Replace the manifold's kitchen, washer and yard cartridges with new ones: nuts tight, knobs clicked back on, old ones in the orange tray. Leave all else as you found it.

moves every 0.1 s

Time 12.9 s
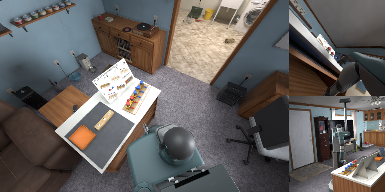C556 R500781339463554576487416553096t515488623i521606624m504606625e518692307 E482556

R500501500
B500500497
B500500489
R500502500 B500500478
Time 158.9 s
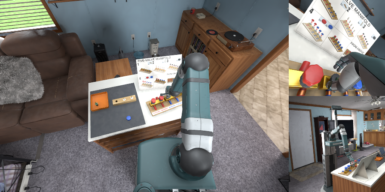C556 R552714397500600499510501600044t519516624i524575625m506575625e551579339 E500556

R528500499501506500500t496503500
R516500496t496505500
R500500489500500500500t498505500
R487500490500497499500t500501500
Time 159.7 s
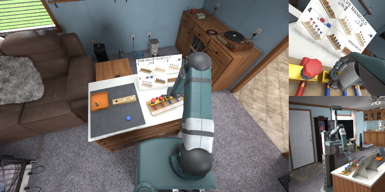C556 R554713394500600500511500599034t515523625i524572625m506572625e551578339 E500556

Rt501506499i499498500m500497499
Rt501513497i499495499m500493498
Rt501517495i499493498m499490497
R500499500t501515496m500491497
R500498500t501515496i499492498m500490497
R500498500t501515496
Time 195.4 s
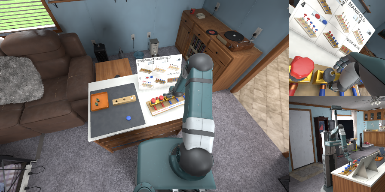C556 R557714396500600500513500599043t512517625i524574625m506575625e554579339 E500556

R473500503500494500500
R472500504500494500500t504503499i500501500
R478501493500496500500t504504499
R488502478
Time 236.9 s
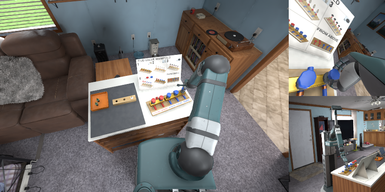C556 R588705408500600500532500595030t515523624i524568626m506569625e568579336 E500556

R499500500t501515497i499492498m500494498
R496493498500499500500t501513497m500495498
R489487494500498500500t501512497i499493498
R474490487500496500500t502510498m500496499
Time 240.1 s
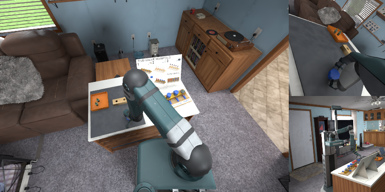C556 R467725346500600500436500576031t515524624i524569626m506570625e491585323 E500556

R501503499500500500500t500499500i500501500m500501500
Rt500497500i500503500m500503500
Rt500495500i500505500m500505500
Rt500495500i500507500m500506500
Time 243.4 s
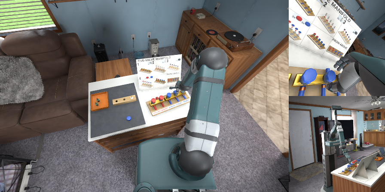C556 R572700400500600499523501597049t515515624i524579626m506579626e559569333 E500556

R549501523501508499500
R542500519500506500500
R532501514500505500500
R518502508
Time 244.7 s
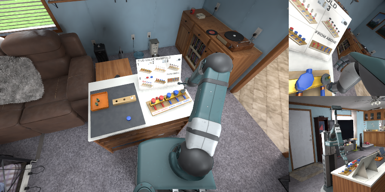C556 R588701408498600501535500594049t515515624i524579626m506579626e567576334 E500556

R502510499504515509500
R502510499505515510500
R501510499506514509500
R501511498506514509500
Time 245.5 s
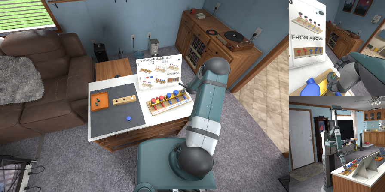C556 R588709408475594525571500571048t515515624i524578626m506578626e570583337 E500556

R501518498509512508500t501508499i499496499m500496499
R501518497509511507500t500505500i500494500m500495500
R501513498506507504500t500504500m500495500
R501507499t500503500i500496500m500495500
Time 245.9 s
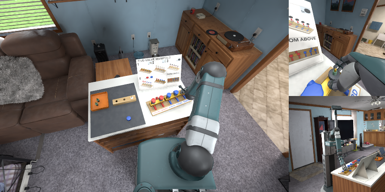C556 R588715408471587539580500560038t515521624i524574626m506574625e572589338 E500556

R500503500500500500500t500503500i500501500m500495500
Rt500503500
Rt500505499i499495499m500497499
Rt501518495i499487497m500491496
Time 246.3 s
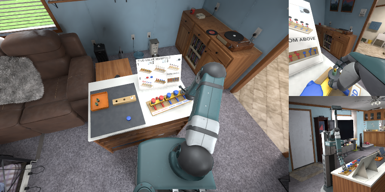C556 R589715408471587540580499559033t516524624i524573625m507571625e572590339 E500556

R499502500498498498500t503531489i498481495m499484494
R498501502489485489500t503533488i498481495m499483494
R497499505480470480500i497481495m499483494
R496499505478461474500t502530489m500484495
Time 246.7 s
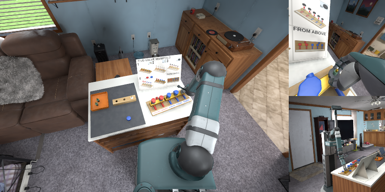C556 R588715408482597515560499580029t516526624i524571625m506570625e571588338 E500556

R495500504482457472500t501523493i498486497m500488496
R494501502488456470500t500516495i499490498m500492497
R493502500493456468500t500512497i499491499m500493498
R493503498499459467500t500511498i499492499
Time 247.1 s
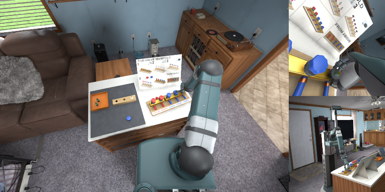C556 R588715408524597501499499600030t515526624i524571625m506571626e567587339 E500556

R494503497502464469500t500508498i499494499m501494498
R496503497502477479500t501503499i500498499m500498499
R498502498501492492500t501500500i500501500m500500499
R501501500499507507500t501498500i500504500m500503499
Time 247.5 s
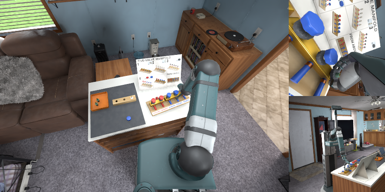C556 R587715408544589512473500596033t515524624i524572625m506573626e565587340 E500556

R503500501497519518500t501496500i500505500m500504499
R504499502498527524500
R505499502500531525500
R504500501502529522500t500497500i500499500m500500501
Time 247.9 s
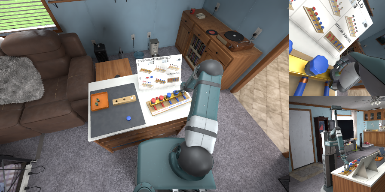C556 R588715408514599499513499599040t516521624i524576625m506576625e567587339 E500556

R502500502503524518500m500499500
R494501511502513511500m501499500
R488501518i499500500
R498501509500501501500
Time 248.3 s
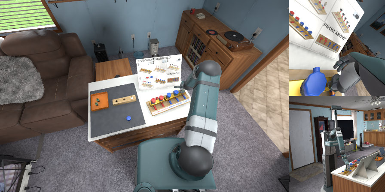C556 R585715413500600500529500596042t515519624i524575625m506576625e567588340 E500556

R515501495500503500500
R526500491501505500500t499500501
R527500492501505500500t497502500
R517501484500503499500t496504500
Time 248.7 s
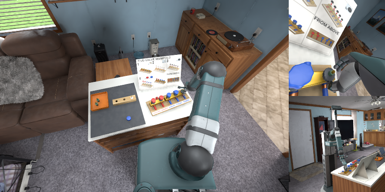C556 R594715409500600500536500593043t516517625i523575625m507576625e571588338 E500556

R502502475
R488501485500498500500t500501500
R478500502500496500500
R472502510500494500500
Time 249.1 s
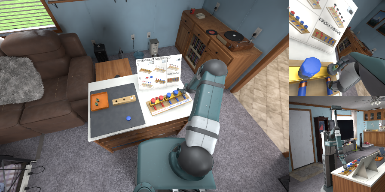C556 R588715405500600501533499594045t515519624i523582625m507576625e570585337 E500556

R469502510499494500500i501493500
R481502516499496500500i501492500
R497501522i501497500m500493499
R512501513500501500500i501500500
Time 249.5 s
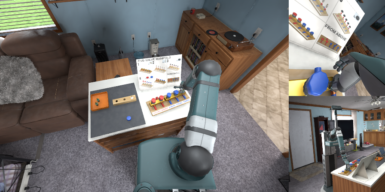C556 R585715412500600500529500596041t515519624i524574625m506575625e566588340 E500556

R520501497500504500500i500502500m500499500
R525500491501505500500t499500500
R526501492501505500500t496502500m500501500
R517502484500504500500t496503500
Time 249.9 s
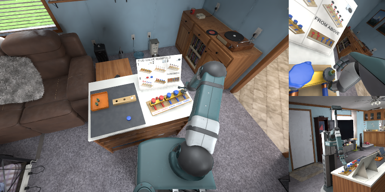C556 R594715409500600500535500594043t515517625i524575625m506575625e571588338 E500556

R502501475
R487500485500499500500t500501500
R478500503500496500500
R472502511499494500500t501500500
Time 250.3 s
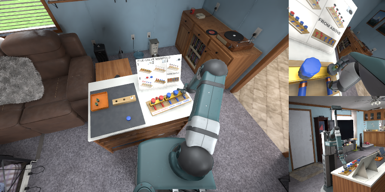C556 R589715405500600500533500594045t515518625i523582626m506576625e570585337 E500556

R470502510499494500500i501492500
R481502516500496500500i500492499
R496502522500498500500i500497500m501493499
R511501513500501500500i500501500
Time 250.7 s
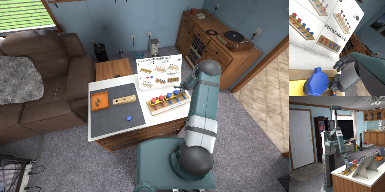C556 R584715412500600500529500596041t515518625i524574625m507575625e566588340 E500556

R520501497500504500500m500499500
R525500491500505500500
R527500495500505500500t496502499m500501500
R519501499t496504499m500501500
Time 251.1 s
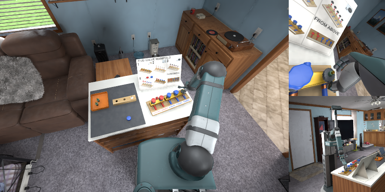C556 R594715410500600500535500594043t515517625i524575625m507575625e571588338 E500556

R507502500t497504499
Rt500501500
hold
Rt501499500
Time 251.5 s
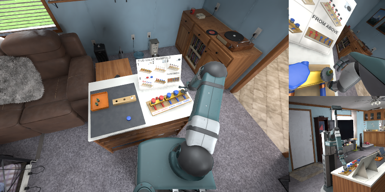C556 R595715410500600500535500594041t515519624i524575625m507575625e572588338 E500556

hold
R499501492
R497501477500501500500
R491501478501500500500
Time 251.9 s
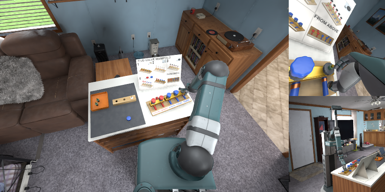C556 R594715404500600500536500593042t515518624i524575625m507575625e572586337 E500556

R482500496500497500500
R474501509499495500500
R468502510499494500500i501494499
R474502512500495500500i500492499
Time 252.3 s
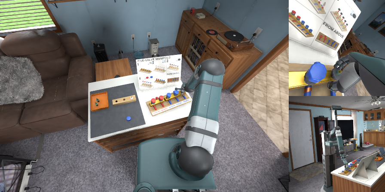C556 R584714407500600500530500595046t515518624i524576625m506581626e568585338 E500556

R489502521i500494499m501494499
R505502519i500499500m500494499
R516501505500503500500i500501501m500498500
R523500493500505500500
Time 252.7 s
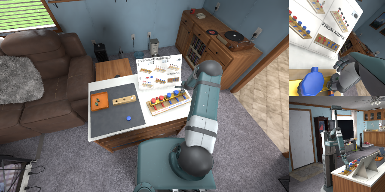C556 R588715411500600500531500595043t518516624i524575625m507575625e568588339 E500556

R528500492500505500500i500501500m500501500
R523501489500504500500
R510501478500503500500t497504500
R494501478500500500500t499502500
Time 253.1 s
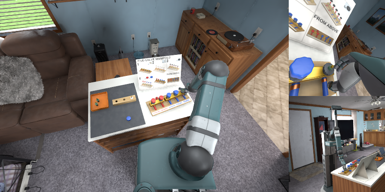C556 R594715404500600500536500593042t514518624i524575625m507575625e572586337 E500556

R482500495500497500500t500501500
R475502508500495500500t501500500
R469502510500494500500i501494500
R474501512500495500500i501492500
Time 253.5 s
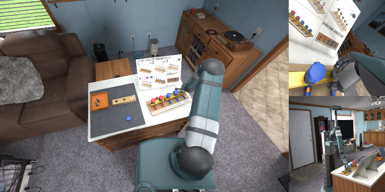C556 R584714407500600501530499595045t515519624i524576626m506581626e568585338 E500556

R488502520499497500500m501494499
R505502519i500499500m500494499
R517501505500502500500i500501500m500498500
R523500493501505500500
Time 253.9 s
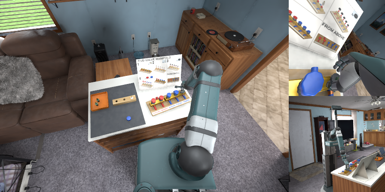C556 R588715411500600500531500595043t519517624i524574626m506574625e568588339 E500556

R527500492501506500500t497501500m500501500
R523501489500504500500t496503500
R510501478500503500500t496504500
R494501479500500500500t499501500
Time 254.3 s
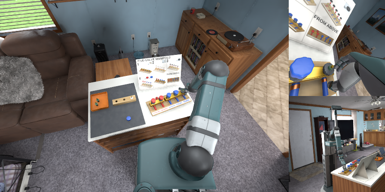C556 R594714404500600500536500593041t514519624i524575626m506575625e572586337 E500556

R482500495500497500500
R475502508500495500500t501500500
R469502510500494500500t501500500
R474501512499495500500i500492499
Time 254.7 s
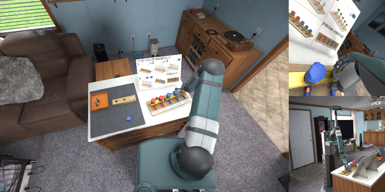C556 R584714407500600501530499595045t515518624i524576626m506581626e568585338 E500556

R488502520499497500500i499495499m501494499
R505502519500500500500i500499500m500494500
R517501505500503500500i500501500m500498500
R523500493500504500500m500500501
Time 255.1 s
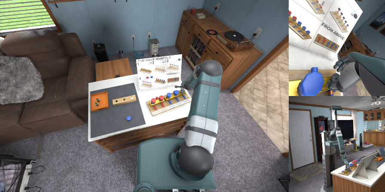C556 R588714411500600500531500595043t518516625i524575625m506574625e568588339 E500556

R528500492500505500500i500501500m500501500
R523501489500504500500t496503499
R510501478500503500500t497504499
R494501478501500500500
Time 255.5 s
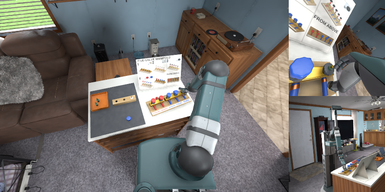C556 R594714404500600500536500593041t514519624i524575625m506575625e572586337 E500556

R482500494501497500500t500500501
R475502508500495500500t501499500
R469502510499494500500i501494500
R474501513499495500500i501492500
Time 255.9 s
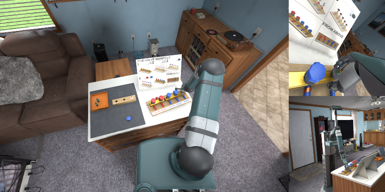C556 R584714407500600501530500595046t515518624i524577626m506581626e568585338 E500556

R488502521499497500500i500494500m501494499
R505502519i500499500m500494499
R517501504500503500500i500501500m500498500
R523500493501505500500m499500500
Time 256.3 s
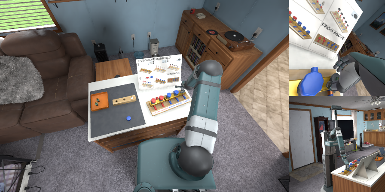C556 R588714411500600500531500595043t518516624i524575626m506574625e568587339 E500556

R527500492501505500500m500501500
R523500497500504500500t497504500
R513501500t497505500
hold
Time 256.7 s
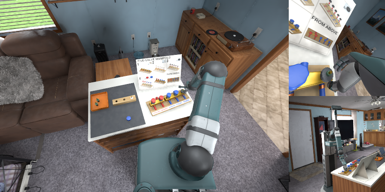C556 R595714410500600500535500593041t515519624i524575626m506575625e571588338 E500556

Rt500501500
Rt501499500
hold
R500501497
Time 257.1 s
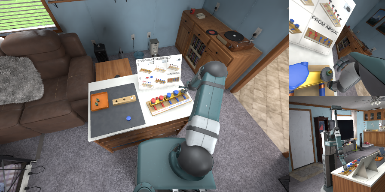C556 R595714410500600500535500593041t515519624i524575626m506575625e572588338 E500556

R498501485
R495501475500501500500
R487500486500499500500
R478501504500496500500
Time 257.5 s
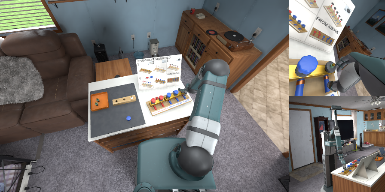C556 R591714404500600500535500594044t515519624i523580626m506575625e571584337 E500556

R471502511500494500500
R469502510499494500500i501493499
R481501516499496500500i500492499
R496501523i500497500m501493499
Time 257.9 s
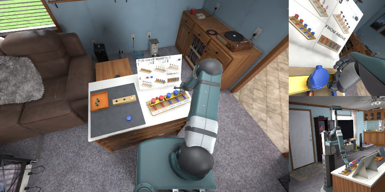C556 R584714410500600500529500596042t515518624i524574625m506577625e567585339 E500556

R511501513500501500500i500501500
R520501498500504500500m500499500
R526500492501505500500
R527500492501505500500t496502500
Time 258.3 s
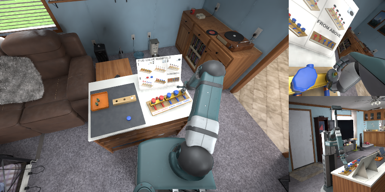C556 R592714410500600500534500594044t516517624i524575625m507575625e570587339 E500556

R516501483500504500500
R501501475
R487500485500498500500
R478501502500496500500
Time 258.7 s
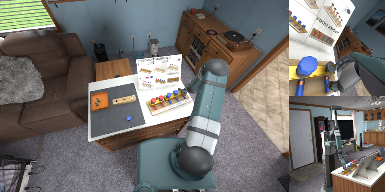C556 R591713404500600501535499594044t515518624i524580625m507575625e571584337 E500556

R472503510500494500500i500497500
R471503510499494500500i500493500
R483501516499496500500i500493500
R498501523i500498500m500495499
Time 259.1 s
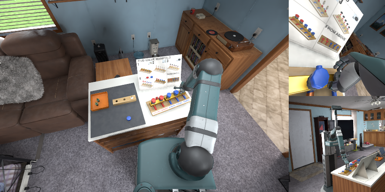C556 R584714410500600500529500596042t515518624i524574625m507576625e567585339 E500556

R512502513500501500500
R520501498500504500500i500501500
R525500491501505500500i500501500
R526500494501505500500
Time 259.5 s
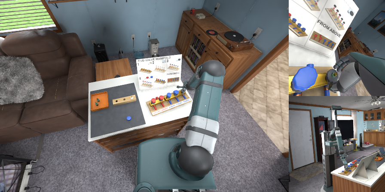C556 R592714410500600500534500594043t515516625i524575625m506575625e570587339 E500556

R513501492t500503500
R497500489500500500500
R486499494500498500500
R483500501500497500500t500505500i500495500m500495500
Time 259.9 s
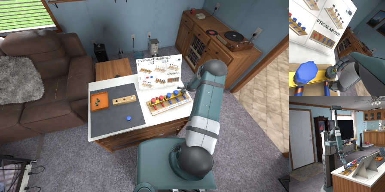C556 R590713408500600500533500594041t515519625i524575625m506575625e570585338 E500556

R488502503
R495502502500499500500t500505500i500499500m500495500
Rt501503499i500499499m500499499
Rt501510498i499495499m500496499
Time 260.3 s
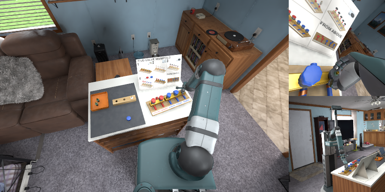C556 R588713408500600500532500595034t515524624i524572625m506572625e569585338 E500556

Rt502519495i499490498m500491497
Rt502519495i499490498m500490497
R500499500t501516496m500490497
R500498500
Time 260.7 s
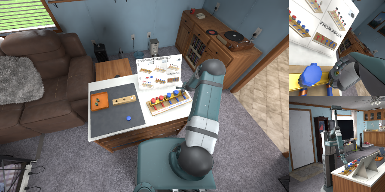C556 R588713408500600500532500595030t515525624i524571625m507571625e569585338 E500556

R500498500t501515496
R500499500t501514497i499492499m500492498
Rt501513497i499493499
Rm500493498
